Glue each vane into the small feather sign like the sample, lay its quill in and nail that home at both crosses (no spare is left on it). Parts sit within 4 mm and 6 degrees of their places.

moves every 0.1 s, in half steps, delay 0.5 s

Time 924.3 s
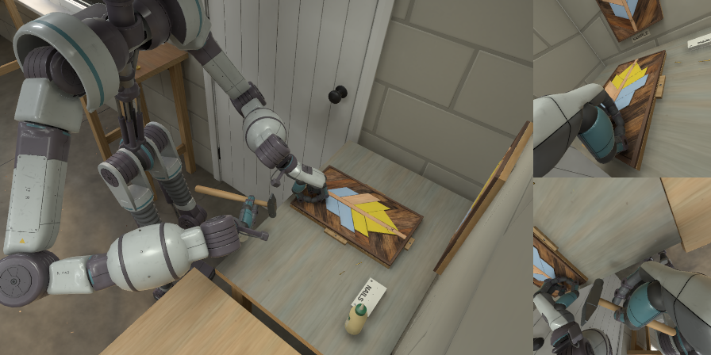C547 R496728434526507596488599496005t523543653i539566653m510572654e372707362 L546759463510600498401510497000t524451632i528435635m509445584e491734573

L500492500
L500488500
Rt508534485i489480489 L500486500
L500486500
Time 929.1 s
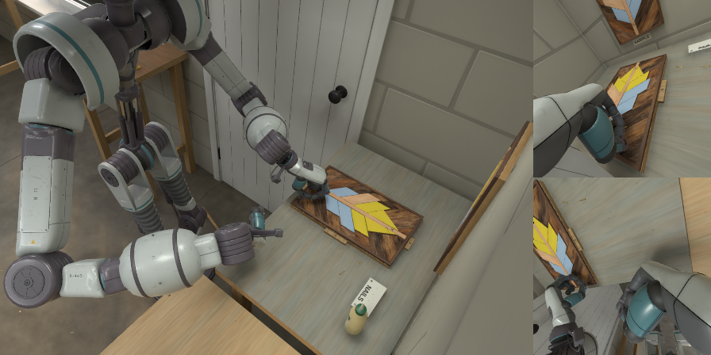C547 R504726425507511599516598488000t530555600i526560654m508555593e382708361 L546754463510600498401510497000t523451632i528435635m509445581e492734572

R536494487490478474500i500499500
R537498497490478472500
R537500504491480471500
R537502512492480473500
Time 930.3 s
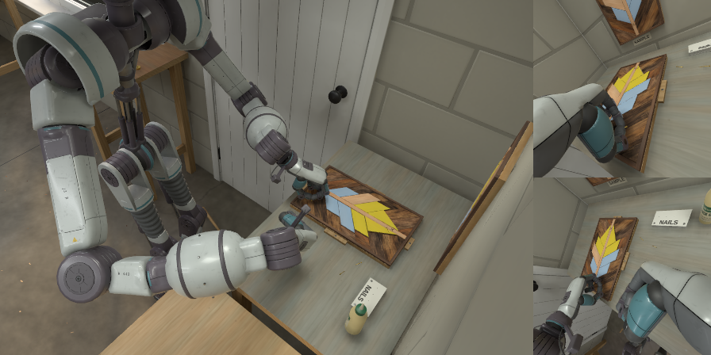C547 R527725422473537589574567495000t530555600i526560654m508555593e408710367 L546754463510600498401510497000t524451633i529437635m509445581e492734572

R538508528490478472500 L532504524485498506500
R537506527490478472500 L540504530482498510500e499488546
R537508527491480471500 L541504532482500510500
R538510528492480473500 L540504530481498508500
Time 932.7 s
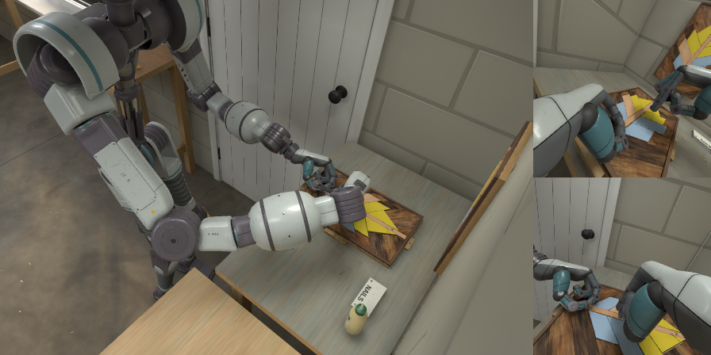C547 R574739455497593537563473572000t530555600i526560654m508555593e452712397 L559755472529549418406499466000t524451633i529437635m509445581e441744591

R503500503499498498500
hold
R500500500
L500504500
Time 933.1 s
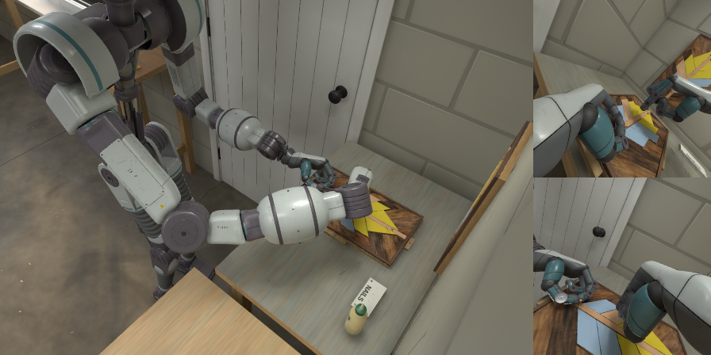C547 R579741459507594533550468581000t530555600i526560654m508555593e456711401 L559754473533531411406500465000t524451633i529437635m509445581e430746586

L498506501502500501500e505498509
L495508504505500503500
L497508503
L499510502
L501510504
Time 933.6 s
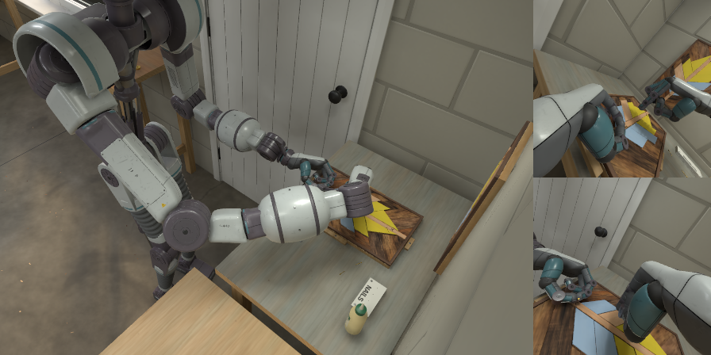C547 R580741459508594533548467581000t530555600i526560654m508555593e457711402 L559754473533530411406500465000t524451633i529437635m509445581e429746585

L502510506
L504512505
L504512507
L504512505499498504500
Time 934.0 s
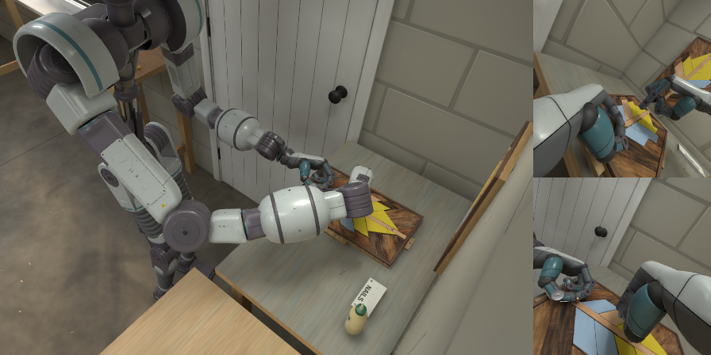C547 R580741459508594533549467581000t530555600i526560654m508555593e457711402 L558755473533532411406501465000t524451633i529437635m509445581e431746587

hold
hold
L502508506
L502504506
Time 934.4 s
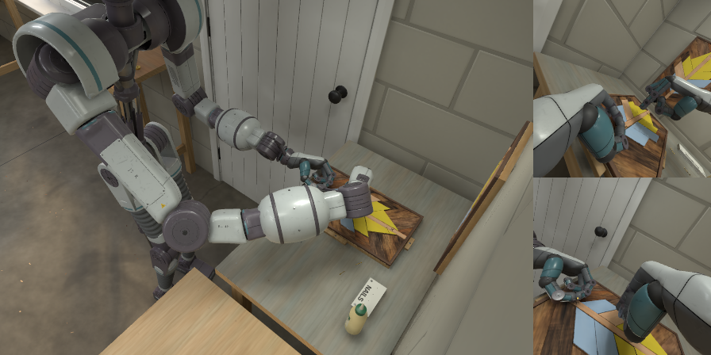C547 R580741459508594533549467581000t530555600i526560654m508555593e456711402 L558755473533533411406501466000t524451633i529437635m508445580e431746588

hold
hold
hold
hold
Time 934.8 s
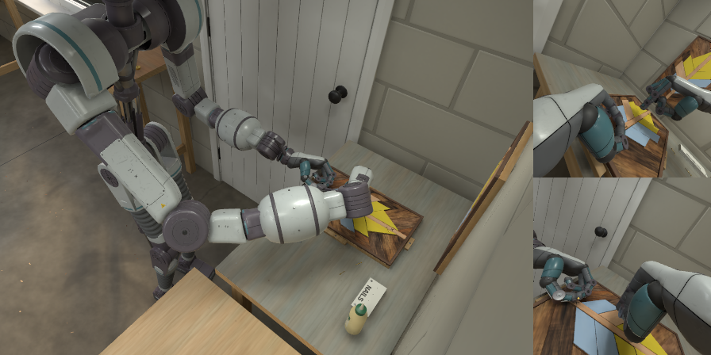C547 R580741459508594533549467581000t530555600i526560654m508555593e456711402 L558755473533533412406501465000t524451633i529437635m508445580e431746588

R476500505508500500500e476512490 L501504498
R450498513517500501500e450534486 L501504496
R425498516525502501500e428552490 L498506492
R418496518532502501500 L498506492
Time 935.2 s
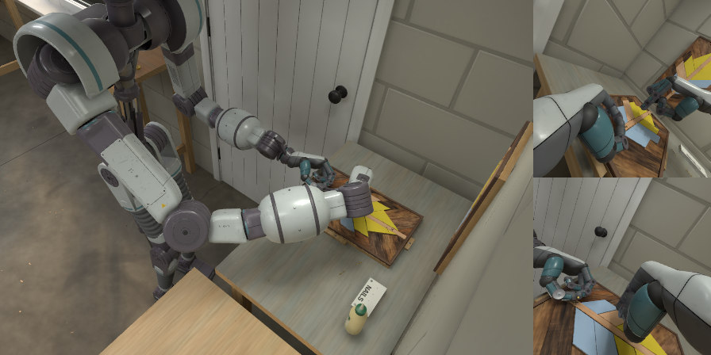C547 R580741459508594533549467581000t530555600i526560654m508555593e457711402 L558755474533533412406500465000t524451633i529437635m509445580e431746588

R430498517530500502500 L498506492
R450508515523500501500
R472516512
R489524514504500501500 L501506498
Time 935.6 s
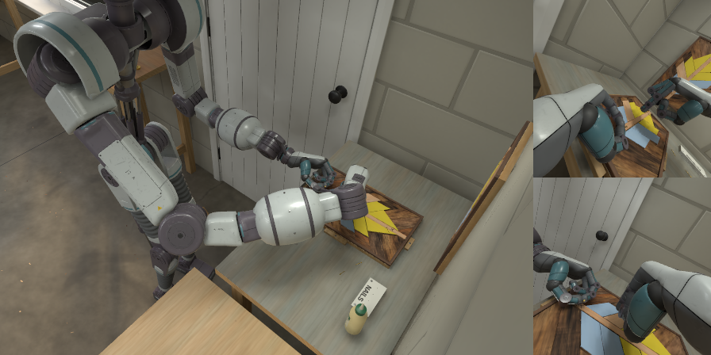C547 R573740461508591540549461578000t530555600i526560654m508555593e447717399 L558755474533533412406500465000t524451633i529437635m509445580e430746587

R500526513
R503526512
R504516505
hold
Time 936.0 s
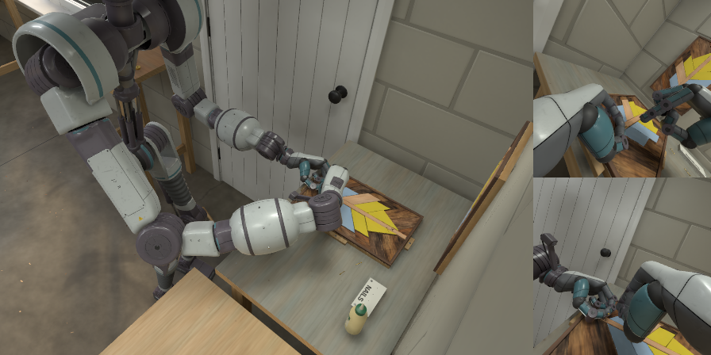C547 R559740465508582556550448569000t530555600i526560654m508555593e435726401 L558755473533533412406500465000t524451633i529437635m509445581e430746587

hold
hold
R501504504
R502506508
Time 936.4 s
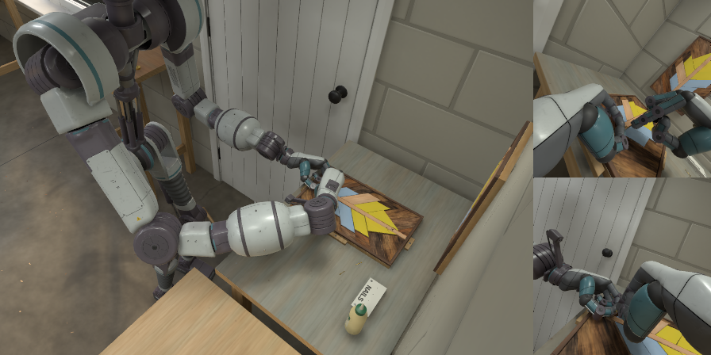C547 R559745468508582557550448569000t530555600i526560654m508555593e435727403 L558755473533533412406500465000t524451633i529437635m509445581e430746587

R502508508
R501508504
R501508504
R501508504i500499500
R501510504
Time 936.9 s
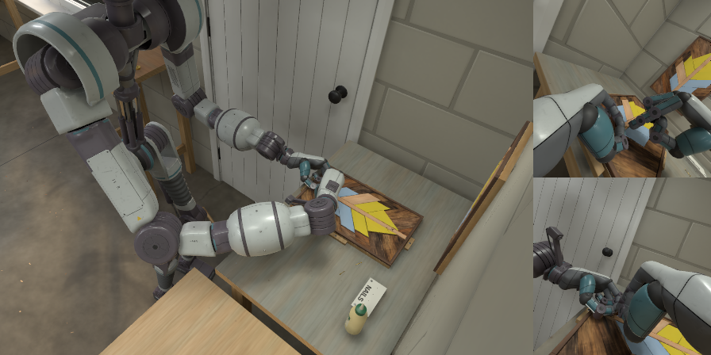C547 R559746468508582557550448569000t530555600i526560654m508555593e435728404 L558755473533533412406500465000t524451633i529437635m509445581e430746587

R502512501i500501500
R503510503 L501506498
R506508505i500501500 L503504497
Ri499502501 L506504498
